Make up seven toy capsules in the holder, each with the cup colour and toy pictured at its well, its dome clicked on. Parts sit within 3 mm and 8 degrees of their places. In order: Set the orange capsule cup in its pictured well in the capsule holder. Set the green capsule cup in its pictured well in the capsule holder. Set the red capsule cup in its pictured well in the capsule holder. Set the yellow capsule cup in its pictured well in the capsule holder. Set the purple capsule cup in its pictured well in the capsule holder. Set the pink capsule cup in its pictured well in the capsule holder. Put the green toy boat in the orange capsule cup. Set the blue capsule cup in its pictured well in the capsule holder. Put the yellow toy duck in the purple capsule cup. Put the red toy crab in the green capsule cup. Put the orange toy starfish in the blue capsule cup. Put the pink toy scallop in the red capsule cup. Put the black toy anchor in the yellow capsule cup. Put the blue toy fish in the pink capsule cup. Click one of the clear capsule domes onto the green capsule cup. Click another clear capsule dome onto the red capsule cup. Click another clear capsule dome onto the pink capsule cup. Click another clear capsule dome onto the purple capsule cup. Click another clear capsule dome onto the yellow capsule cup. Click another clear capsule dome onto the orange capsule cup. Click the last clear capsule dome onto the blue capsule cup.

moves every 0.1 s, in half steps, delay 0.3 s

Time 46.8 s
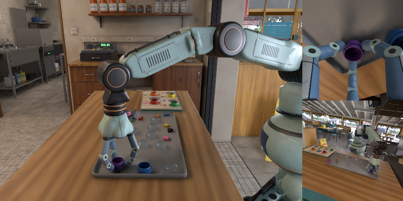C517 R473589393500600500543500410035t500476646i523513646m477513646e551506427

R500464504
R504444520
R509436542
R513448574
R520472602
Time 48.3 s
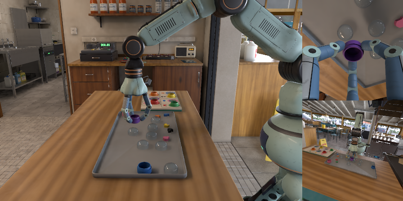C517 R483575450500600499543499410035t500475646i522513646m477513646e562473459

R520498618
R520500618
R520500618502500500500
R522500618
R522500618
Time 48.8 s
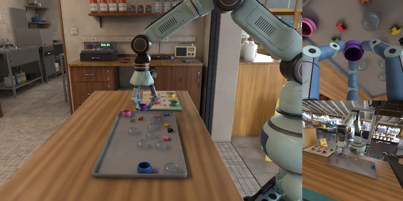C517 R489575483500600499544499410035t500475646i522513646m477513646e565471474

R522500618
R520500618
R520502618
R520502620
R522502616
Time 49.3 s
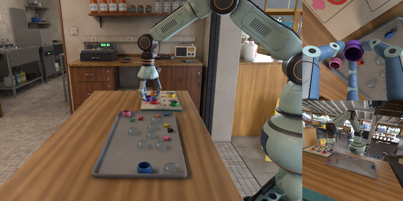C517 R495575515500600499543499410035t500475646i522513646m477513646e568474488

R520510612502500502500
R518522600
R511530566
R507530532
R502522510
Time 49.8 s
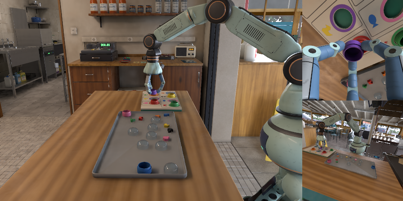C517 R500576546500600499543499410035t500475646i522513646m477513646e568484503

R500510502
R500504500
hold
hold
hold
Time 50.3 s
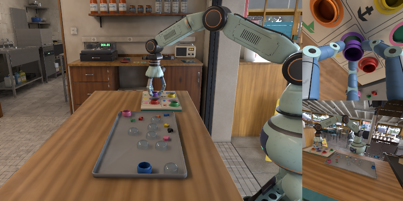C517 R502582553500600500544500410035t500475646i522513646m477513646e568487506

R500508502
R500518502
R498522502
R498520502t500505498i494496498m508496497
R500512500t500502499i498499499m503499499
Rt500499500i501501500m499501500
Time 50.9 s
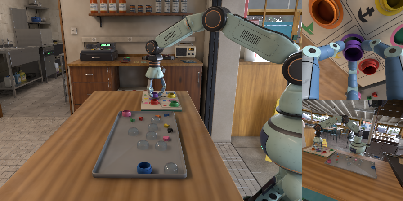C517 R502585553500600500543500410035t500475646i522513646m477513646e567489506

Rt500497500i503502500m497502500
Rt500495500i503502500m496502500
Rt500496500
Rt500496500
hold
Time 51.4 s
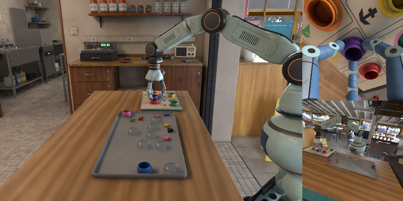C517 R501587553500600500544500410040t500473646i525514646m475515646e567490506

Ri501500500
R500502500
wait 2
R500482500
R498462496500502500500t500498500i502501501m499501500
R486446474500512500500
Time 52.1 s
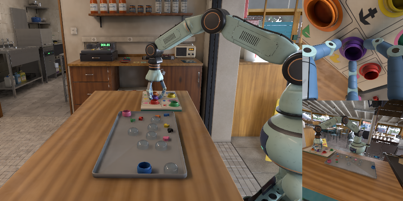C517 R501587553500600500544500410047t500469646i527515646m473516646e567490506

R469444447500526500500t500499500
R452462417500550500500
R442486399498572500500
R436496391498584500500
R434498387498588500500
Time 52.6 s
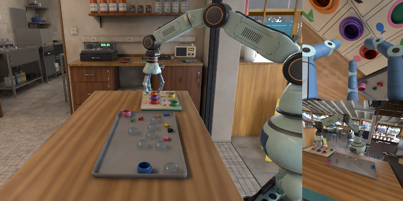C517 R495575542500600500523501403050t500467646i529516647m472517646e566484500

R436500387498588500500
R436502389498590500500
R438512395498588500500
R444524405498586500500
R463532435498568500500
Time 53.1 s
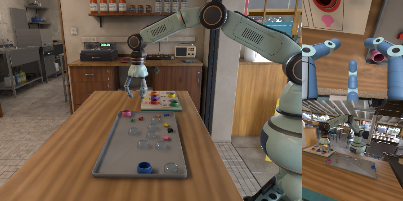C517 R478575512500600501446501416050t500467646i529516647m472517646e558487486

R481532468498546500500
R494524490498526500500
R498512500
R500504500
hold
